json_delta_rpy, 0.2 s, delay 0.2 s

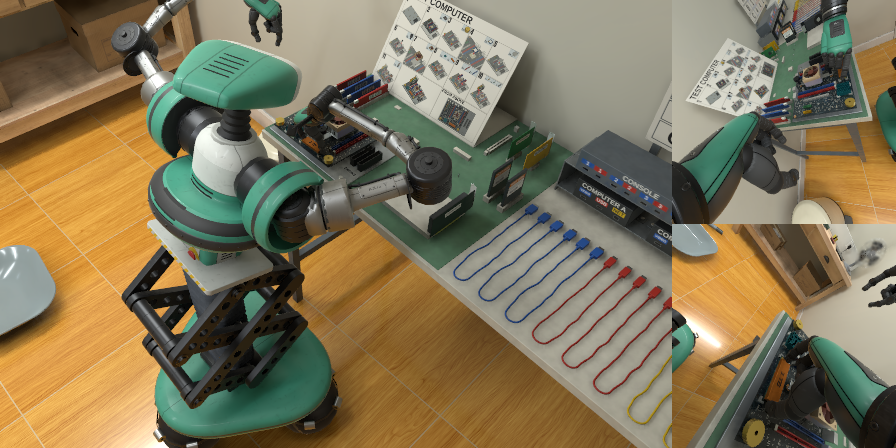R 366 61 889, 21 -5 -98, 0 100 -5, 45, tips 16 6 124, 14 86 125, 7 45 63, -10 43 55, -22 42 51. L 457 367 1024, 0 0 -100, -49 87 0, 28, tips 15 -17 124, 15 -77 126, 7 -43 74, -10 -40 66, -21 -39 59. Base. Camera -412 -952 1964, 43 51 -74, 76 -65 -1

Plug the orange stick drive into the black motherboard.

{"right": {"position": {"x": 1.4, "y": 2.0, "z": -0.1}, "grip": 0.31}}
